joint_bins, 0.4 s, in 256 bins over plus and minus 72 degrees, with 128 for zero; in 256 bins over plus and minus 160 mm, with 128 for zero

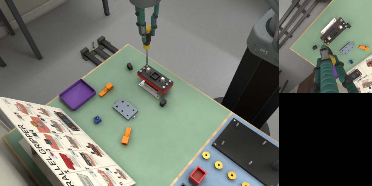R joints -16 86 39 69 -25 86 88, 363 -368 240, 0 0 -100, 4 100 0, 35. Torso joints 756. Base. Camera 840 80 809, -40 -41 -82, -69 73 -3

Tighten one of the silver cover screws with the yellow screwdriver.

133 123 123 135 130 124 41 44 126 128 128 128
